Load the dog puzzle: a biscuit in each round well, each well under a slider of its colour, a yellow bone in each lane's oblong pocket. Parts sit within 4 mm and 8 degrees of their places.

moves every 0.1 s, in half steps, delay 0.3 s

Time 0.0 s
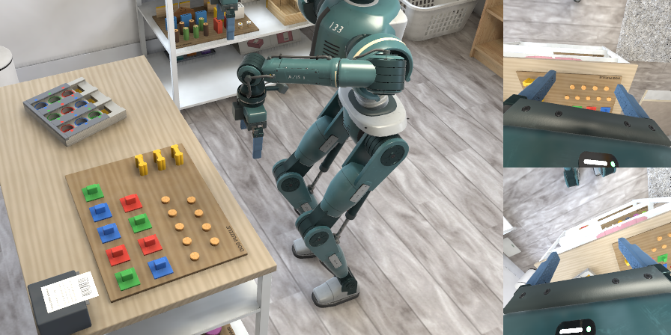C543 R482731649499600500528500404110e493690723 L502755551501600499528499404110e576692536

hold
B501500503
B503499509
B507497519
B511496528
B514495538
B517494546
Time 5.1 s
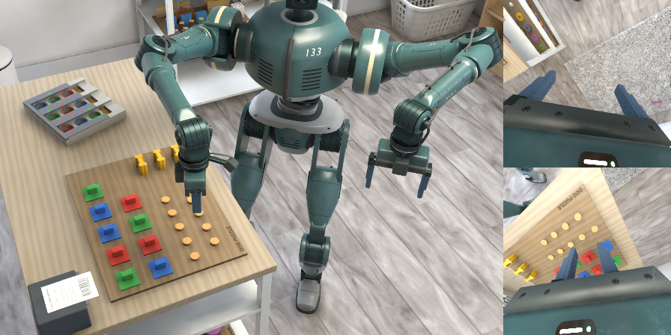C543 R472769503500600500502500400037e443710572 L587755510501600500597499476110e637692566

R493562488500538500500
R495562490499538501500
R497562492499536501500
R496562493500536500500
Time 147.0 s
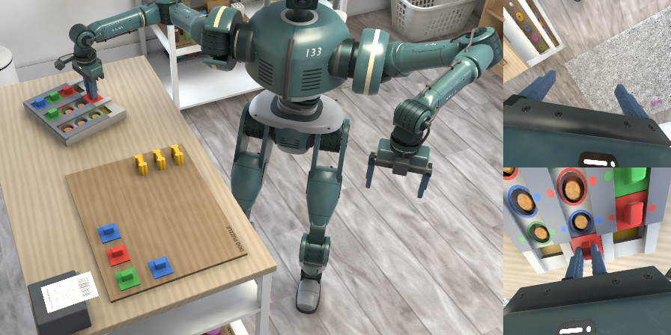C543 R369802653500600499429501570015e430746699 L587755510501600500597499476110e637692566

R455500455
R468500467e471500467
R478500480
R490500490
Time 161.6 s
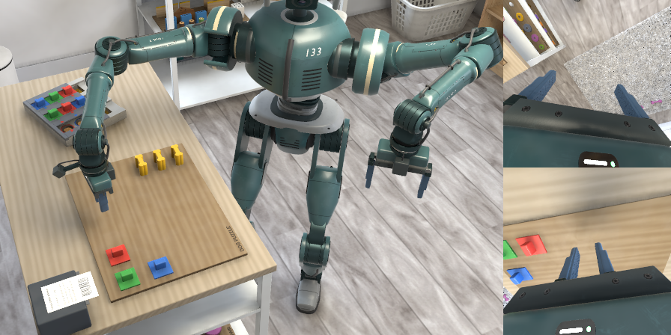C543 R408795525500600501451499587030e410728599 L587755510501600500597499476110e637692567

R500500500500500500500
R500500500
hold
B501500501
B505504500
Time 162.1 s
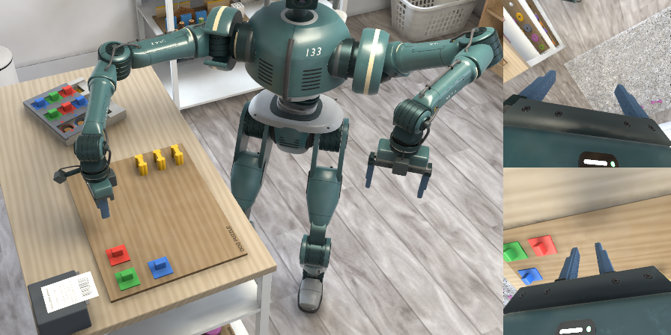C543 R409795522500600500453500588030e411728597 L587755510501600500597499476110e637692566

B512512498
B521521495
B528527494
B532530494
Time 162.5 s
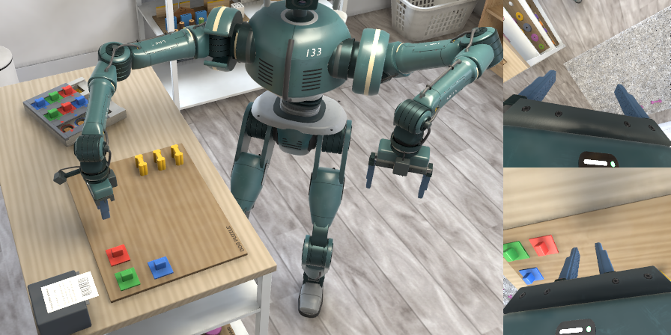C543 R410795520500600500453500588030e412728594 L588755508501600500597499476110e638692564

B532530494
B529528494
B524523495
B517516497
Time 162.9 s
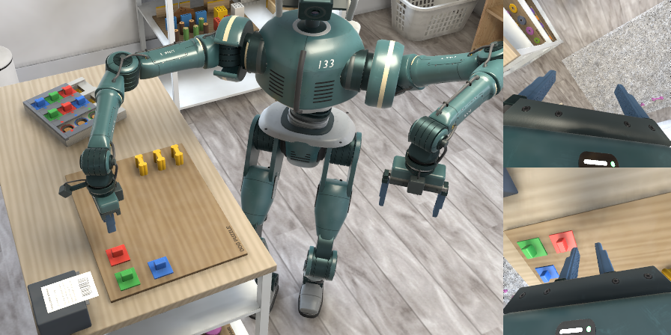C543 R417795506500600500454500589030e420728581 L595755491501600500597499474110e646692546

B508507498
hold
hold
hold
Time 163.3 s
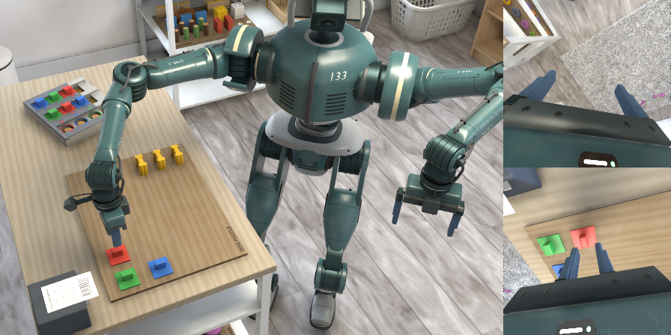C543 R421795498500600500455500589030e425728573 L599756481501600501596500473110e650692536

hold
hold
hold
R503514494
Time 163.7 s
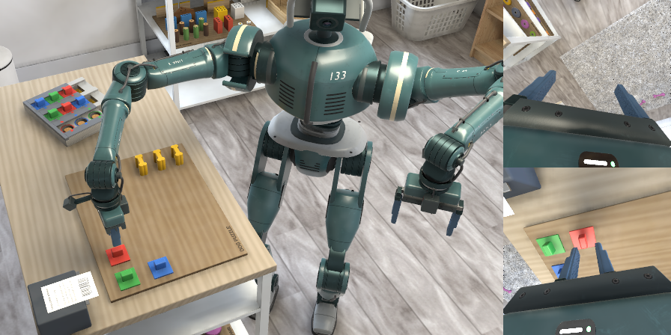C543 R421795499500600500455500589030e425728574 L598755482501600500596499473110e650692536

R505530489497502500500
R504534490
R500530497499500501500
R500530500
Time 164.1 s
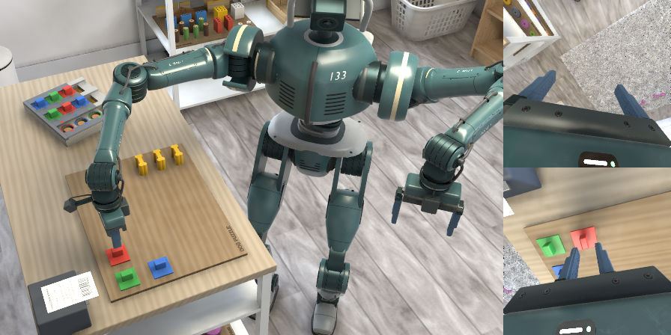C543 R421798498500600499456501590030e425730572 L599755482501600500596499473110e650692536

R501534501500500500480
R500524500
hold
R500502500
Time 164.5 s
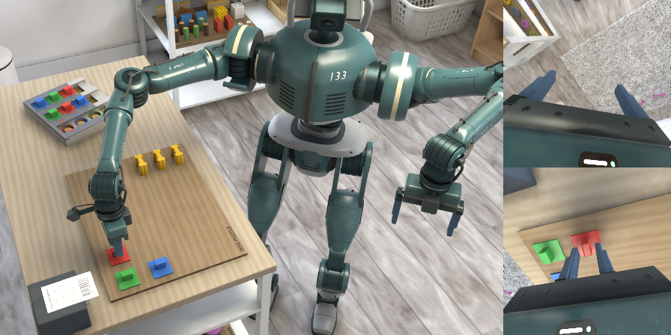C543 R422804497500600499456501590028e426732571 L598755482501600500596499473110e650692536

hold
R500500500
R500500500500500500494
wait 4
R499500501
hold
hold
hold
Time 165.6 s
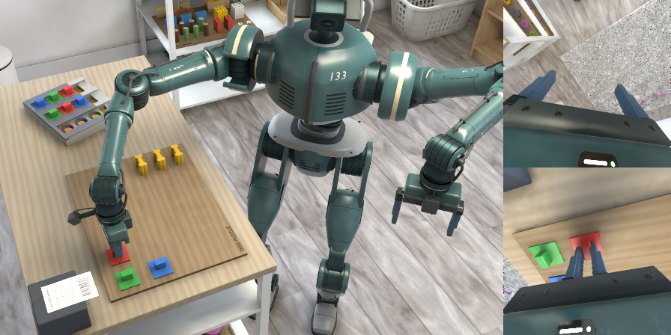C543 R422806497500600499456501590015e426733571 L598755482501600500596499473110e650692536

R501478501
R499454507
R494438533500498500500
R486438561501494501500
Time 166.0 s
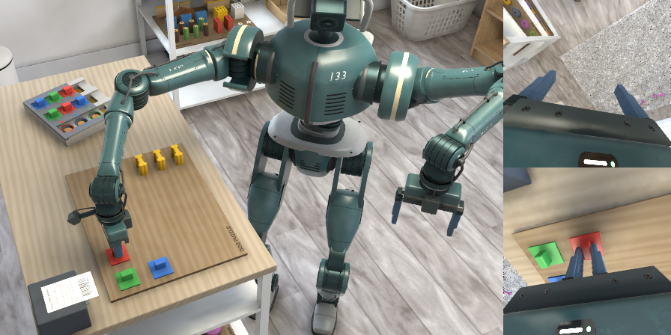C543 R421803498500600498456501590015e426732572 L598755481501600500596499473110e650692536

R480454588503494500500
R478476603503494500500
R477492610503494500500
R475498611503492500500
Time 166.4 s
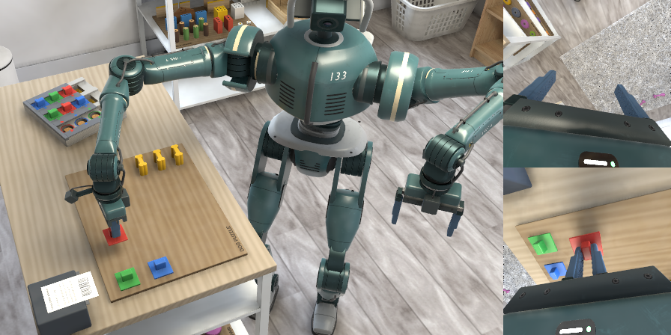C543 R419792509499600499453500588015e419727585 L599755482501600500596499473110e650692536

R475500611503492500500
R477500610503494500500
R477498610503494500500
R478498608501494501500
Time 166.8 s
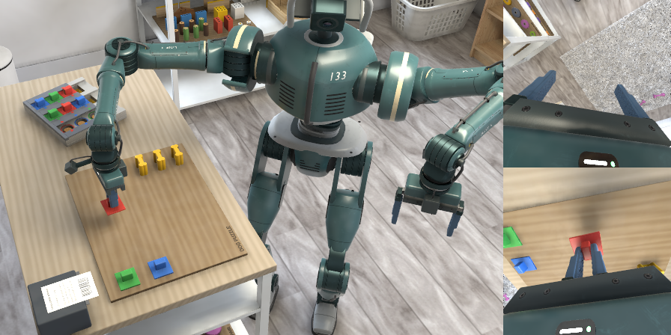C543 R413791533499600500449499586015e414729608 L598755482501600500596499473110e650692536

R477500610503494500500
R477500610504494501500
R477500610504494501500e536534599
R477500610503494500500
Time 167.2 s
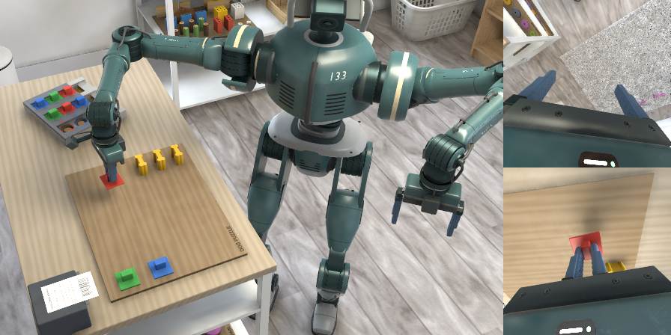C543 R408791556498600501445498583015e416734631 L598755482501600500596499473110e650692536

R478500608503494500500
R477500610504494501500
R477498610501494501500e556526575
R477498610501494501500e559524569
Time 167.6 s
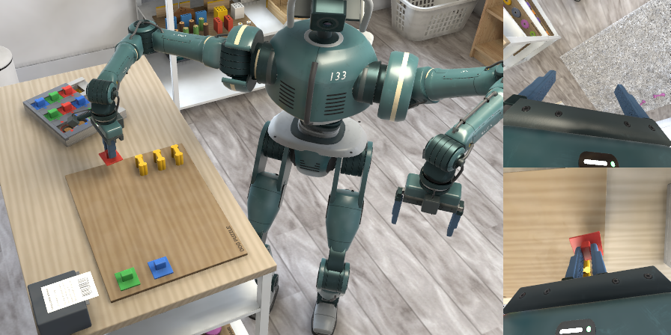C543 R403791580497600502441497581015e425740651 L598755482501600500596499473110e650692536

R477500610503494500500e559520560
R477500610503494500500e557508553
R478498608501494501500e557480553
R478498608503494503500
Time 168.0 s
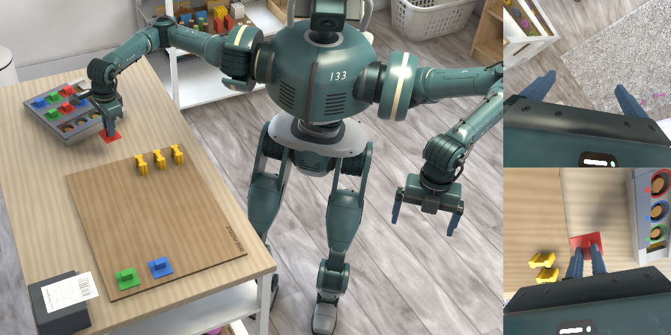C543 R398791603497600503437496578015e437745667 L598755482501600500596499473110e650692536

R477498610504494501500
R477502607503494500500e548500531
R478510600501494501500
R482518587501494501500
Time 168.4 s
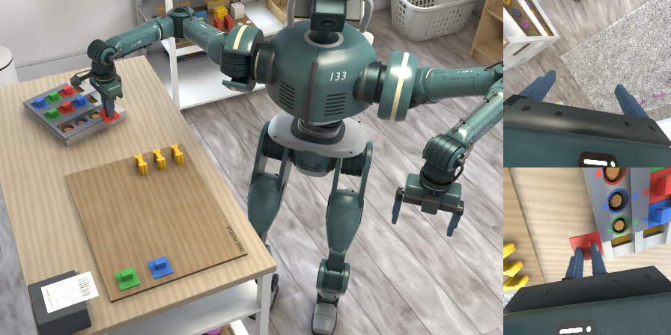C543 R393791627496600504434494575015e449742677 L599755482501600500596499473110e650693536

R488524560503494500500
R494524530503494500500
R498516511501496501500
hold
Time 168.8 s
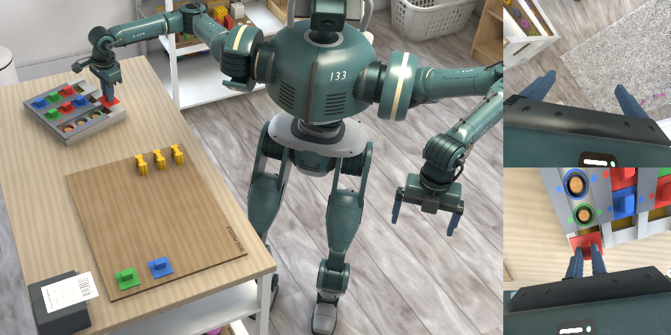C543 R389795645495600505430493572015e456742681 L599755482501600500596499473110e650692536

hold
hold
R501512499
R503524497497500500500e507516501
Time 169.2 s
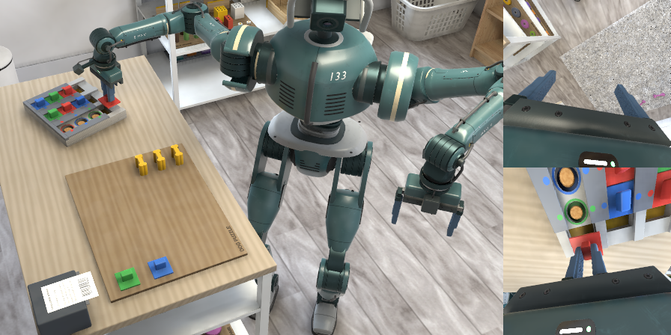C543 R388797646494600505429492570015e457742681 L599755482501600500596499473110e650692536

R503524497
R504518496497500500500
R500512494493500496500
R496508496488500492500
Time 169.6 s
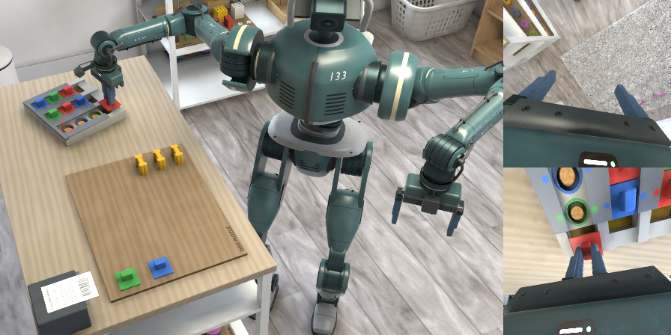C543 R389801646495600504429493570015e457744681 L598755482501600500596499473110e650692536

R488506492490500493500
R481502485496500496500
R471502473
R460500460501500499500e449502469
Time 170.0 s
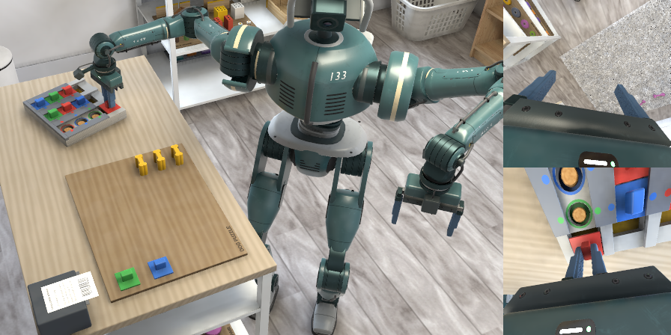C543 R388803644498600498429500571015e456745680 L598755482501600500596499473110e650692536

R449500447e438502458
R437500438e429498447
R433500431e430496440
R434502433
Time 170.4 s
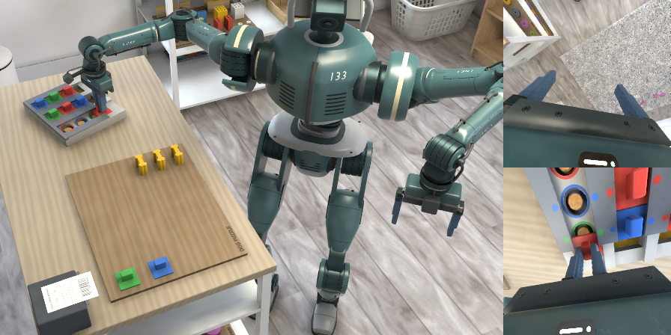C543 R378802635500600498429501571015e446745674 L599755482501600500596499473110e650693536

R440502441
R452502452
R465502464
R477500478
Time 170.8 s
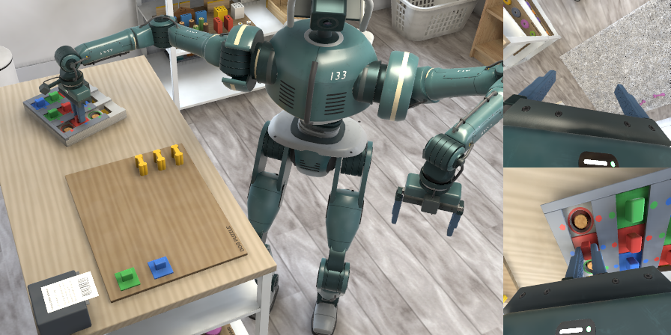C543 R366802622500600498429501571015e431743661 L599755482501600500596499473110e650692536

R490500490
R497500497
hold
hold
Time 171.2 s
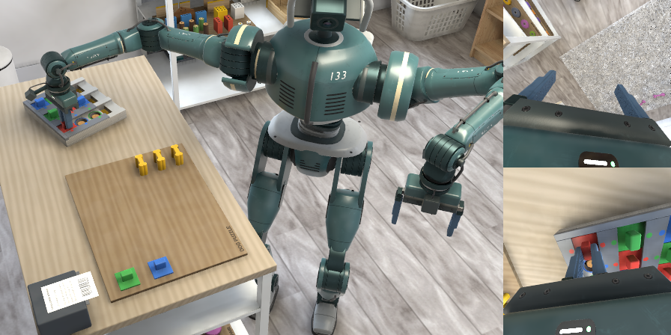C543 R361802617500600498429501571015e427742654 L598755482501600500596499473110e650692536

R500500500500500500510
R500500500500500500507
hold
hold
R500498500
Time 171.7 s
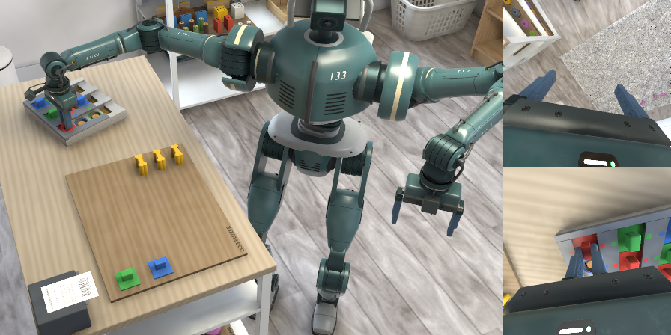C543 R361802617500600498429501571022e427742654 L598755482501600500596499473110e650692536

R501480499
R505460491e503504503
R524462462500502500500
R546476431500504500508
R558488412500506500500
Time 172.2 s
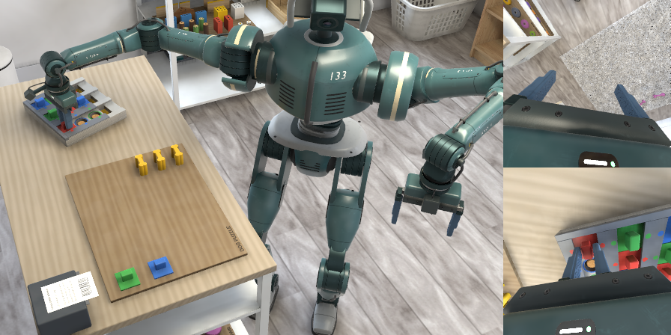C543 R361799617500600498429501571022e427742655 L598755482501600500596499473110e650692536

R562496407500506500500
R563500406501506499500e488498481
R563502406501506499500e485498475
R561500409499506499500
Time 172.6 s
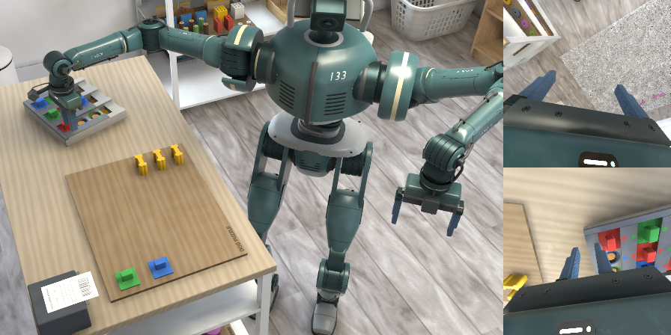C543 R371794602499600498432501573030e426741654 L599755482501600500596499473110e650692536

R562500407499506499500
R563500406500506500500
R562502407500506500500
R562502407499506499500
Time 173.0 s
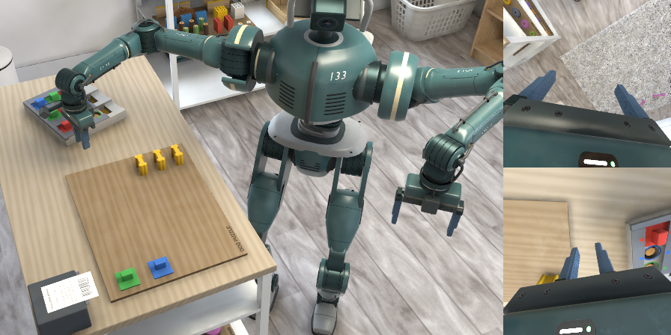C543 R384794583500600499435501576030e422739647 L598755482501600500596499473110e650692536

R561500409499506499500
R562500407500506500500
R562500407500506500500
R562500407499506499500
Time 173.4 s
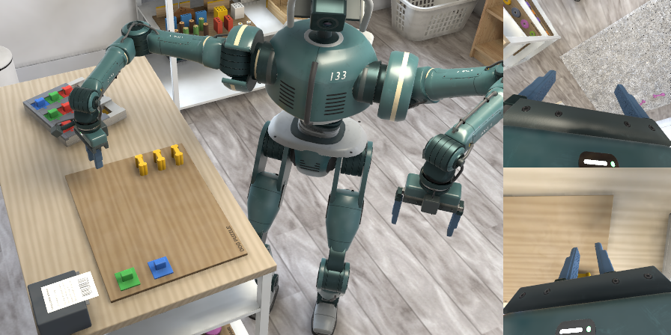C543 R398795563500600499438501579030e417735634 L598755482501600500596499473110e650692536

R562500407499506499500
R562500407500506500500e498474408
R563500406500506500500
R563498406499506501500
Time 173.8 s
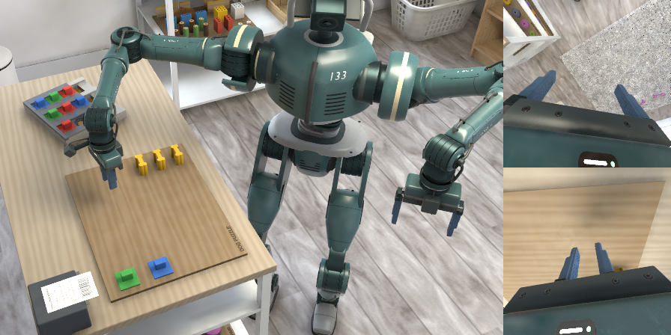C543 R412795543500600500442500582030e414731616 L598755482501600500596499473110e650692536

R563502409500506500500
R563500409499506499500
R563500409499506499500
R563500409500506500500
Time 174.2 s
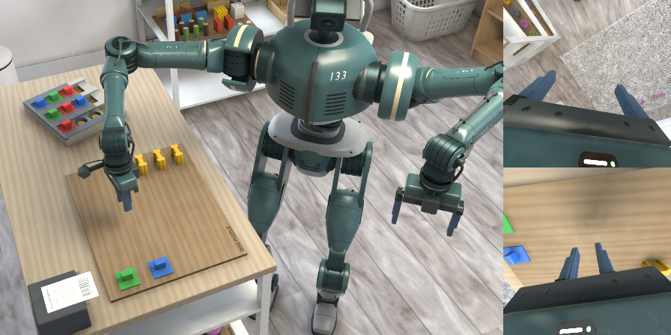C543 R426795524499600500446500584030e416726594 L598755482501600500596499473110e650692536

R561502409500506500500e548492405
R557504416500506500500e550496418
R550506426499506501500
R538510445497506500500
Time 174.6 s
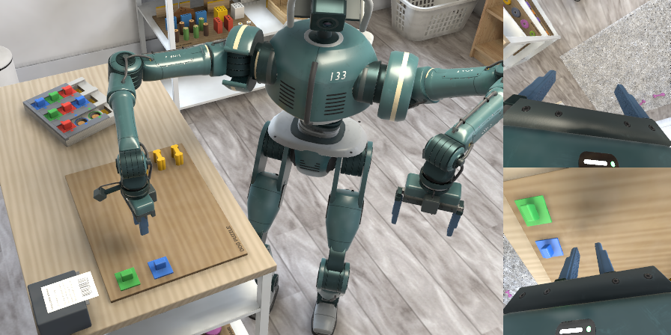C543 R439795504500600500450500587030e425725574 L598755482501600500596499473110e650692536

R524510465499506499500
R511508485
hold
hold
